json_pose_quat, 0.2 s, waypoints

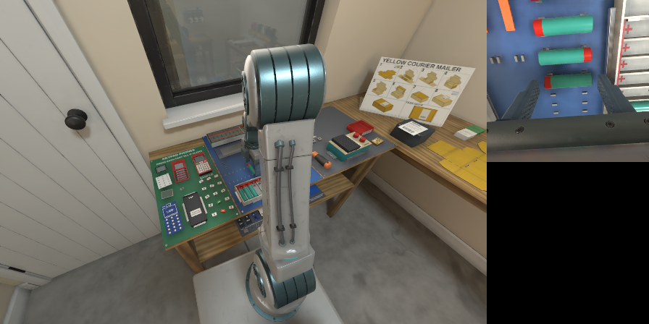R 456 -100 30, 0 0 -100, -100 -9 0, 76. Base. Camera -2 121 586, 64 -25 -72, -37 -93 0
{"arm": {"position": [0.456, -0.100, 0.030], "rotation": [0.003, 0.737, -0.675, -0.001], "gripper": 0.076}, "base": [0.000, 0.000, 0.000]}

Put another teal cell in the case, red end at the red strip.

{"arm": {"position": [0.456, -0.100, 0.026], "rotation": [0.001, 0.732, -0.681, 0.001]}, "base": [0.000, 0.000, 0.001]}
